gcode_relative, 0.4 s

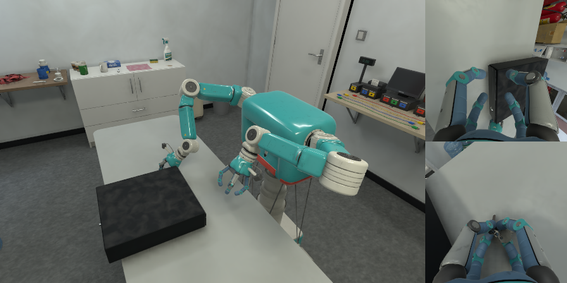R 564 -233 17, 63 -32 -71, -77 -15 -62, 6, tips 0 -9 123, 10 0 120, 0 10 119, -11 0 123. L 425 216 211, 50 2 -87, 59 73 36, 50, tips 0 32 123, 32 0 123, 0 -31 123, -31 0 123. Base. Camera 780 798 824, -37 -77 -52, -90 43 2

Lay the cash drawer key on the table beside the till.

T1 G91 G1 X-6.5 Y3.0 Z8.9 A0.0 B0.0 C0.0 S36.4
T1 M100 (thumb) 0.0 -15.3 0.0
T1 M100 (index) 14.6 0.0 2.2
T1 M100 (middle) 0.0 16.8 2.8
T1 M100 (ring) -13.0 0.0 0.2
T2 G91 G1 X0.0 Y0.0 Z0.0 A0.0 B0.0 C0.0 S49.9
